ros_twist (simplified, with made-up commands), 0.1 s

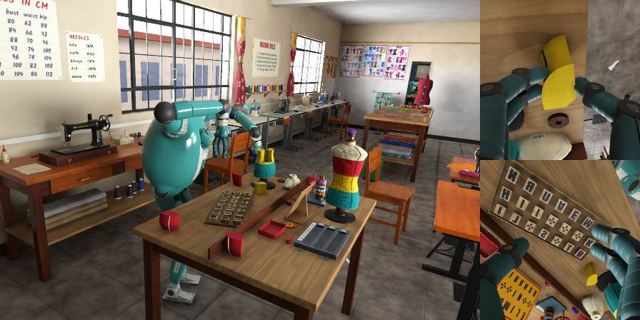R 291 -328 1072, 1 0 -100, -52 86 -1, 69, tips 0 -44 146, 12 43 147, -12 43 147. L 474 272 849, 21 -1 -98, 56 82 12, 29, tips 0 23 145, 12 -20 145, -12 -25 146. Base. Camera 534 -1878 1492, -9 96 -27, 99 11 5

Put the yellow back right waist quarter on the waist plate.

right_twist: {linear: {x: 0.000, y: 0.000, z: 0.000}, angular: {x: 0.00, y: 0.00, z: 0.00}}
right_gripper: {position: 0.070}
right_thumb: {thumb_x: 0.000, thumb_y: 0.000, thumb_z: 0.000}
right_index: {index_x: 0.000, index_y: 0.000, index_z: 0.000}
right_middle: {middle_x: 0.000, middle_y: 0.000, middle_z: 0.000}
left_twist: {linear: {x: 0.000, y: 0.007, z: 0.073}, angular: {x: 0.00, y: 0.00, z: 0.00}}
left_gripper: {position: 0.014}
left_thumb: {thumb_x: 0.000, thumb_y: 0.000, thumb_z: 0.000}
left_index: {index_x: 0.000, index_y: 0.000, index_z: 0.000}
left_middle: {middle_x: 0.000, middle_y: 0.000, middle_z: 0.000}
cmd_vel: {linear: {x: 0.000, y: 0.000}, angular: {z: 0.00}}
